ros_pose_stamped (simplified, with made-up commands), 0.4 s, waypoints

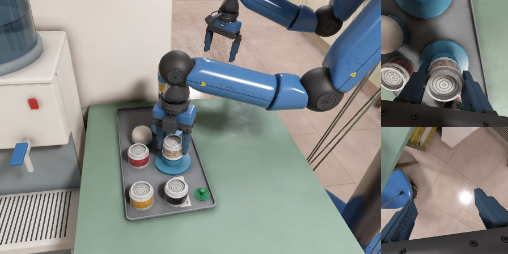R 534 -105 108, 7 5 -100, 97 -24 6, 94. L 512 364 62, 0 0 -100, -100 -9 0, 54. Base. Camera 285 931 625, 24 -74 -63, -93 -35 6
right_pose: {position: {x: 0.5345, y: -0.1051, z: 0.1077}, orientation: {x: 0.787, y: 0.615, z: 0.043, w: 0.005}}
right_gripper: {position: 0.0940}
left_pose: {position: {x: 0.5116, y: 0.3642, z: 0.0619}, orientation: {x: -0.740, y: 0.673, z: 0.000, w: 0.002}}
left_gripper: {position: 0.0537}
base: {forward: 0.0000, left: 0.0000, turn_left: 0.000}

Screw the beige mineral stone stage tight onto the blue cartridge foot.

right_pose: {position: {x: 0.5347, y: -0.1050, z: 0.1076}, orientation: {x: 0.787, y: 0.615, z: 0.043, w: 0.005}}
left_pose: {position: {x: 0.5117, y: 0.3643, z: 0.0585}, orientation: {x: -0.639, y: 0.769, z: 0.000, w: 0.002}}
left_gripper: {position: 0.0442}
base: {forward: 0.0000, left: 0.0001, turn_left: 0.000}
